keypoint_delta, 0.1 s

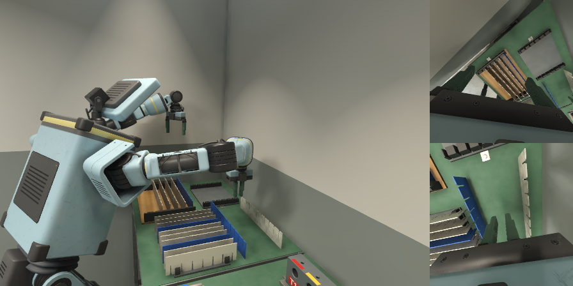R 121 455 1067, -1 100 1, 94 1 34, 18. L -227 240 1462, -1 100 0, 86 0 -51, 110. Base. Camera 580, 1 20 98, 100 -3 0

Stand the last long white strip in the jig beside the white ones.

R550502481502500498502500499 L500500500
